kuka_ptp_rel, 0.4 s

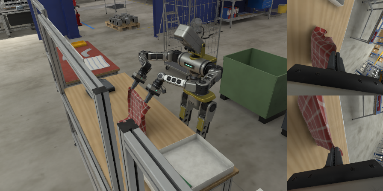R joints 92 43 -86 109 -126 82 -17, 554 -172 1113, 66 -7 -75, 75 -7 66, 2. L joints 93 27 -88 97 -125 75 -23, 578 59 1111, 66 -7 -75, 74 -9 66, 3. Torso joints 482. Base. Camera 1315 1222 1977, -45 -73 -51, -83 55 -6

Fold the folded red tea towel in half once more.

R: PTP_REL {A1 -1.94, A2 1.27, A3 -0.61, A4 4.39, A5 0.04, A6 1.30, A7 3.04}
R: GRIP(3.0)
L: PTP_REL {A1 -1.74, A2 1.97, A3 -0.80, A4 5.40, A5 -0.72, A6 1.48, A7 3.58}
L: GRIP(5.7)
